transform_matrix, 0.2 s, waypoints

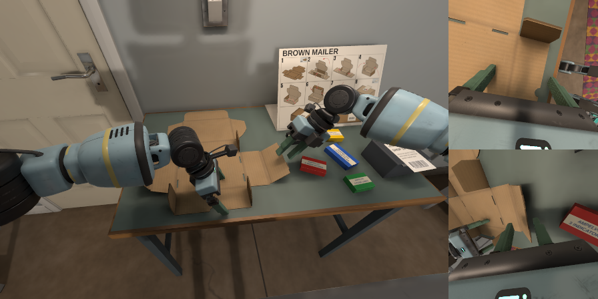R 556 -245 67, -2 49 -87, 3 -87 -49, 41. L 464 -33 20, -5 -38 -92, -100 2 5, 109. Base. Head -6 47. Camera 187 -8 503, 68 -7 -73, -11 -99 0
right matrix: 0.999 0.028 -0.019 0.556 0.034 -0.870 0.493 -0.245 -0.003 -0.493 -0.870 0.067; gripper: 0.041
left matrix: 0.002 -0.999 -0.054 0.464 -0.925 0.018 -0.380 -0.033 0.381 0.051 -0.923 0.020; gripper: 0.109
base: 0.000 0.000 0.000
head: -0.108 0.820

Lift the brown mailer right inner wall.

right matrix: 1.000 -0.007 -0.009 0.560 -0.001 -0.869 0.494 -0.231 -0.011 -0.494 -0.869 0.046; gripper: 0.016
left matrix: 0.006 -0.997 -0.077 0.463 -0.926 0.023 -0.378 -0.033 0.379 0.074 -0.923 0.015; gripper: 0.110
